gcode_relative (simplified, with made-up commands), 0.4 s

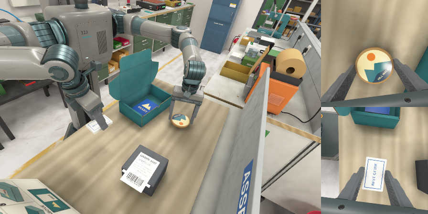R 539 -311 130, 1 27 -96, 100 -6 0, 51. L 722 7 43, 0 0 -100, -89 -45 0, 93. Base. Camera 930 -551 584, -39 66 -64, 80 59 12

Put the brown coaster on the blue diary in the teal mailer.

T1 G91 G1 X0.0 Y0.0 Z0.0 A0.0 B0.0 C0.0 S45.9
T2 G91 G1 X-36.9 Y-7.8 Z74.8 A0.1 B-0.1 C4.3 S88.2
